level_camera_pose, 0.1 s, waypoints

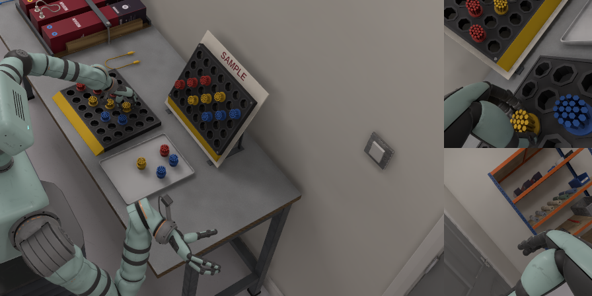R 118 1258 693, 99 8 7, 7 0 -100, 81, tips 13 -10 103, 18 89 104, 3 90 105. L -187 1655 1505, 4 100 1, -92 4 -39, 25, tips 14 -19 105, 21 -57 105, 4 -56 104. Base. Camera 2491, 8 78 63, 99 -11 0
R529814423599508507507500400081t500500500i500500500m500500500 L453914626504600501408504461025t500500500i500500500m500500500 B500500500

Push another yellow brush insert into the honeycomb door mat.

L453914626503600501408504461032t501503500i500496500m500495500
